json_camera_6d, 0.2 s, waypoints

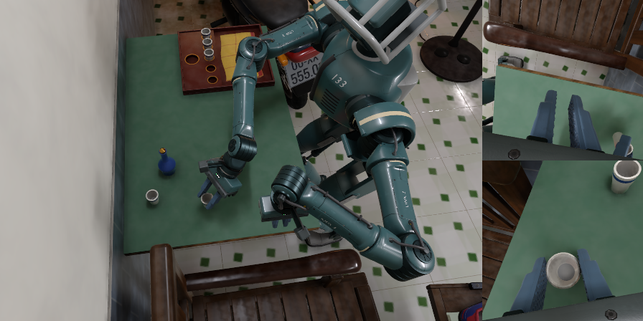R -102 114 1099, -51 70 50, -58 -71 40, 36. L 98 156 953, -1 52 85, -99 12 -8, 16. Base. Camera 1067, 1 -51 -86
{"right": {"position": [-0.102, 0.114, 1.099], "rotation": [-0.638, 0.087, -0.765, -0.577, -0.711, 0.401], "gripper": 0.036}, "left": {"position": [0.098, 0.156, 0.953], "rotation": [0.142, 0.846, -0.513, -0.990, 0.117, -0.082], "gripper": 0.016}, "base": [0.000, 0.000, 0.000]}

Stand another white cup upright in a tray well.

{"right": {"position": [-0.106, 0.030, 1.127], "rotation": [-0.638, 0.084, -0.765, -0.577, -0.711, 0.403], "gripper": 0.000}, "left": {"position": [0.098, 0.155, 0.953], "rotation": [0.142, 0.846, -0.514, -0.990, 0.117, -0.082], "gripper": 0.016}, "base": [0.000, 0.001, 0.000]}
